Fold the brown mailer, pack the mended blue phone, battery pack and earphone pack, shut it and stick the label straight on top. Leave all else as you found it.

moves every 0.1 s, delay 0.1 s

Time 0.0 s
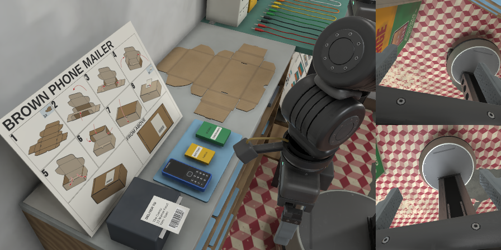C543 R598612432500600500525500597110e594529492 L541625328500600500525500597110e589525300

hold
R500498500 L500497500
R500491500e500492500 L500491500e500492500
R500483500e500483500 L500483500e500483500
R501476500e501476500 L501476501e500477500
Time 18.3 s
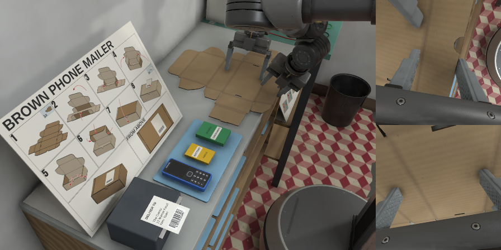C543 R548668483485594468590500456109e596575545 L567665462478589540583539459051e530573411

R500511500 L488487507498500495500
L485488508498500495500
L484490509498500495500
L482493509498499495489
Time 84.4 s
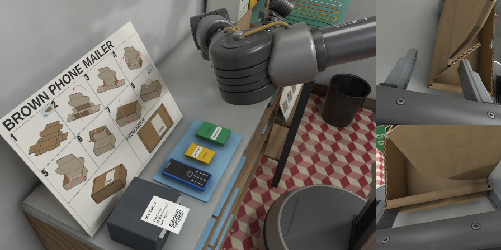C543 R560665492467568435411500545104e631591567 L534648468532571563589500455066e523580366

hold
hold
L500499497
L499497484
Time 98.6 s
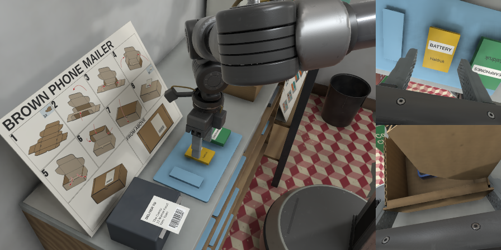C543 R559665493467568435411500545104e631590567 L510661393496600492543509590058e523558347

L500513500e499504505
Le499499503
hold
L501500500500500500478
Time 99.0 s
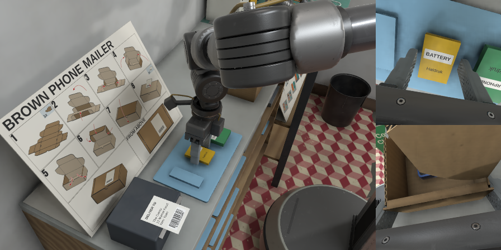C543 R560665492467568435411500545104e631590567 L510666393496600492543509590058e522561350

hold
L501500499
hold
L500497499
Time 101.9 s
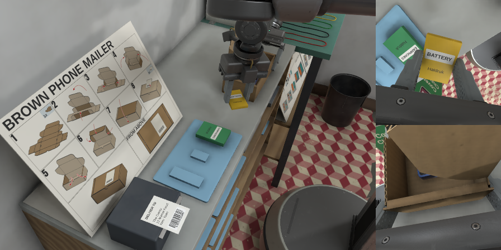C543 R560665492467569435411500545104e631590567 L534646423493600499598507519043e519549374

L519499524500521501500
L519500524500520501500
L520500526500520501500
L521501532500520501500
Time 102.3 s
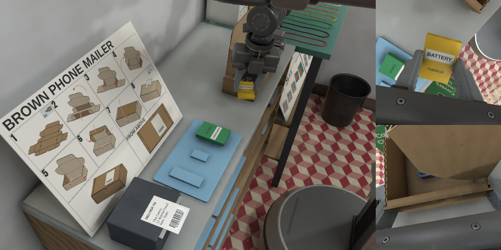C543 R560665492467568435411500545104e631590567 L542645433492600502599508490043e520549385

L523502539500520501500
L523503546500518501500e515502549
L520505550500515500500e520502552
L504512550499509500500e517507542
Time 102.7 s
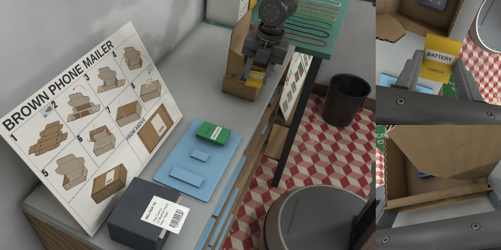C543 R560665492467569435411500545104e631590567 L551646449492600504593509463043e525550402

L488520544500504500500
L483531528
L487538512
L492535502
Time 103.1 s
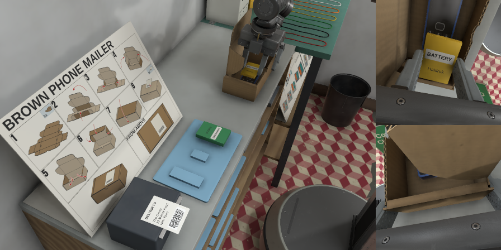C543 R560665493467568435411500545104e631590567 L549654466493600503589508455043e531556416

L496526500500500501510
L499514500500500501506
L500505500
hold
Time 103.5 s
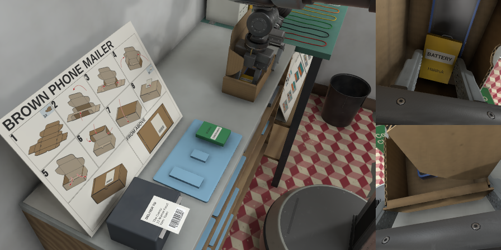C543 R560665492467568435411500545105e631590567 L547665467492600504589509455051e532564417

hold
hold
L502479497
L506458493e494468494
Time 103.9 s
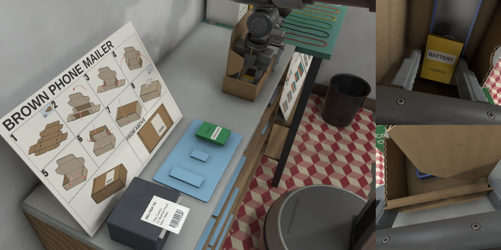C543 R560665492467568435411500545104e631590567 L547665468492600504589509455049e532564417

L514452483e491463489
L520463469e490471482
L510477456e486482470
L493487450500498499503e483489458
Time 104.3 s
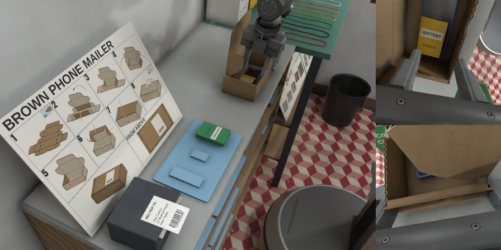C543 R560665493467568435411500545104e631590567 L552649461491600504589510455049e529552413

L482494451500491499500e484493455
L482497460500485498505
L485498470499481498500
L488498479499480499503
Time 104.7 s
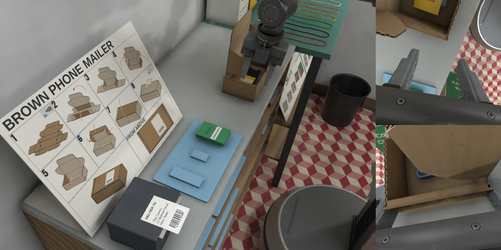C543 R559665492467568435411500545104e631591567 L548646443492600504593509465054e523549396

L490498483499480499500
L490498483500479499503
L490499482500480499500
L490499482500480500503
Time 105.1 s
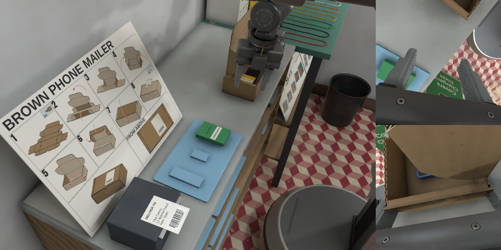C543 R560665493467568435411500545104e631591567 L543645435493600501600507493060e521549387

L490499482499480500500
L490499483499479500503
L490500484499480500500
L490501483500480500503e499497484
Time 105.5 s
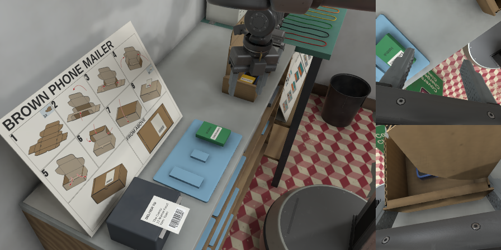C543 R560665492467569435411500545104e631591567 L539644428494600499597507521066e520549380

L490502483500480500500e499497484
L490502483500479500503e499501482
L491503483499479500500e499503483
L491503483499480500500
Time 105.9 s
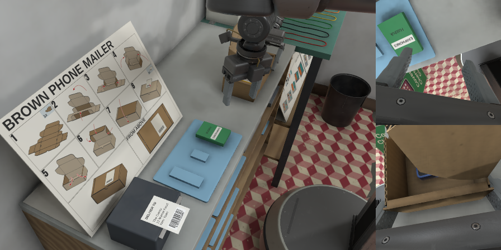C543 R560665492467569435411500545104e631590567 L535645421494600497587506549072e519549373

L490503483499480500500
L490503483500480501505
L490503483500480501500
L490503483499480501503
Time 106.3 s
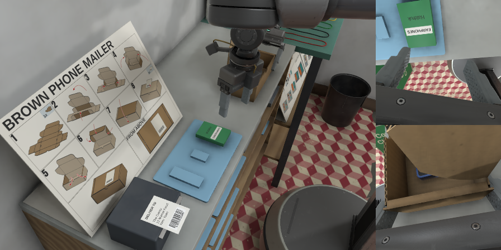C543 R560665493467568435411500545104e631590567 L531646414496600494570507571077e520550366

L490503483499480501500
L491503484499481501500
L494502490500488501500
L498501496
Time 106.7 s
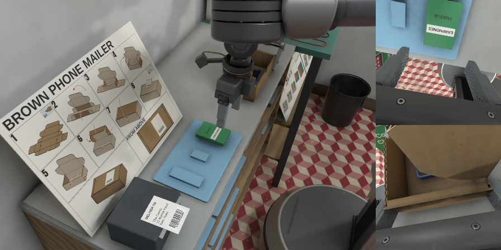C543 R560665492467569435411500545104e631590567 L527648407496600492547509588080e520552360

hold
hold
hold
L492513506500500500495
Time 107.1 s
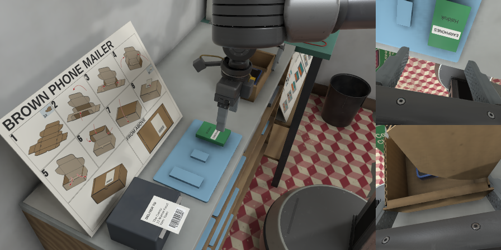C543 R560665492467569435411500545104e631590567 L526648406496600492543509590080e520552359

L484526511500500500491
L482534511e499520516
L487532509e500519513
L493528504500500500500e500516511
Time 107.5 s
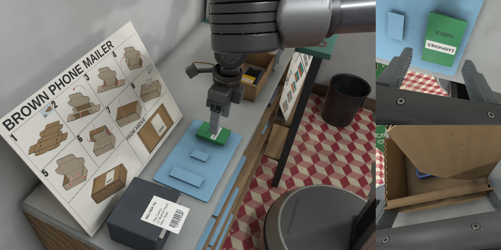C543 R560665492467569435411500545104e631590567 L521657409496600492543509590071e520557363

L499523501e501516505
L500513499e501510501
L500504500500500501497
L500501500500500500497
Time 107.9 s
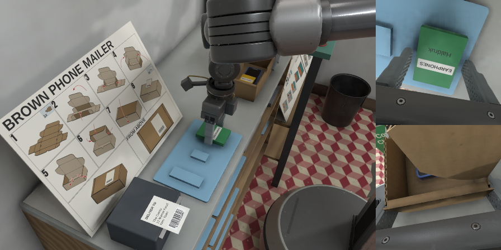C543 R560665493467568435411500545104e631590567 L520666410497600492543509590071e520563366

L501500500500500500500
L500499500500500500480
hold
hold
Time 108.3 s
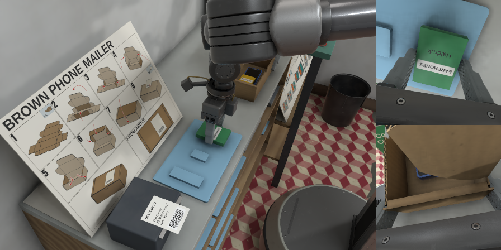C543 R560665492467568435411500545104e631590567 L520666410496600492543509590056e520563366

L501498500
L501487500
L500475500
L500468500500500500490
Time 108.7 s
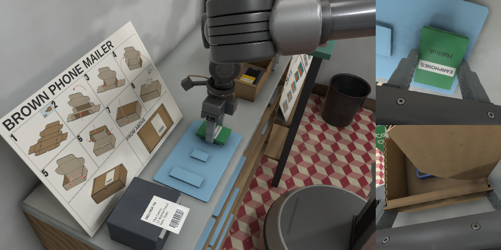C543 R560665492467568435411500545104e631590567 L520664410496600492543509590054e520562365

L501470500
L500481500
hold
hold
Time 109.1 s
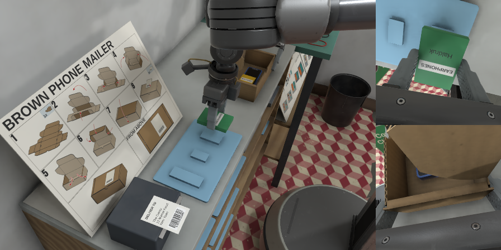C543 R560665492467569435411500545104e631590567 L520653410496600492543509590054e520555363

L500500500
hold
hold
hold
L506495506501508500500e499494504
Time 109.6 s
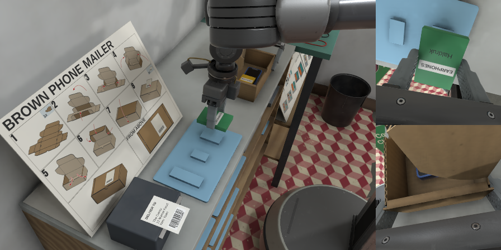C543 R560665492467569435411500545104e631590567 L520653410496600492543509590054e520555363

L511490511501516499500e499491507
L514487514501520499500e500489511
L514487514500520499500
L513489514500520500500
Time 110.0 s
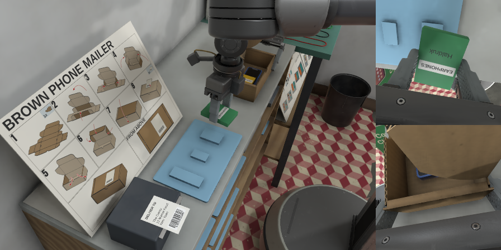C543 R560665492467569435411500545104e631590567 L523650414496600494558508581054e519552366

L513491514501520499500
L513494514501519499500
L514495515501520499500
L514497515501520500500
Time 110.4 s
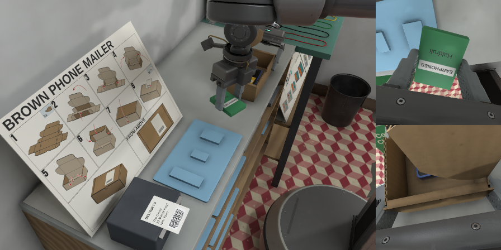C543 R560665492467569435411500545104e631590567 L528646420495600496579507562054e519550371

L514498515501520500500
L513500514500520500500
L513500514500520500500e501497517
L513500514501520501500
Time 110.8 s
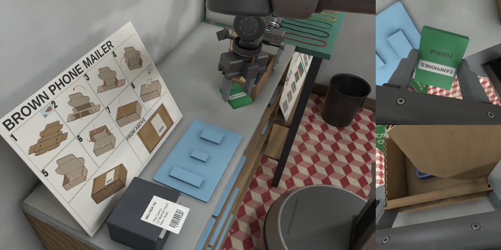C543 R560665492467569435411500545104e631590567 L534645426494600498593506537054e520549376

L513499514501520501500
L514500514501520501500
L514500514500520501500
L514500514500520501500
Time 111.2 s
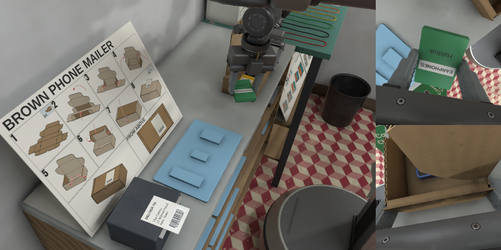C543 R560665492467568435411500545104e631590567 L539645432493600501599507509054e520549383

L514500516500519500500
L516500520500520500500
L518500525500519501500e507498530
L521501535500516501500e512499542
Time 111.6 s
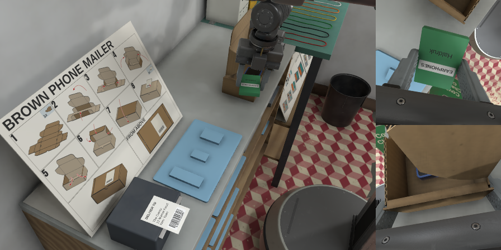C543 R560665492467569435411500545104e631590567 L545646438493600503598508481054e521549391

L524501545500512501500e516501549
L525502551500510501500e520502552
L525502552500508501500
L521503552500507500500
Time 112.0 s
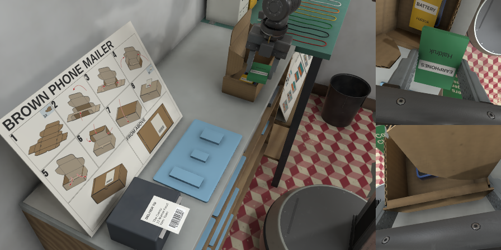C543 R560665492467569435411500545104e631590567 L554646455492600504592509462054e528549410

L515505553500505500500
L501513548500503500500
L490521542
L486531526
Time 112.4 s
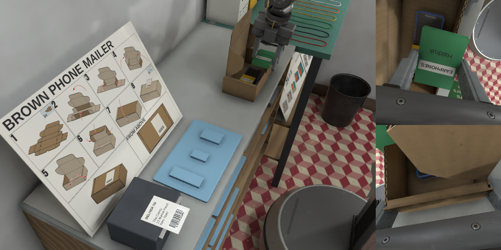C543 R560665492467569435411500545104e631590567 L560649477492600503589508455054e538553428

L489536512
L493533502
L497524500501500501510e504514503
L499513499500500501506
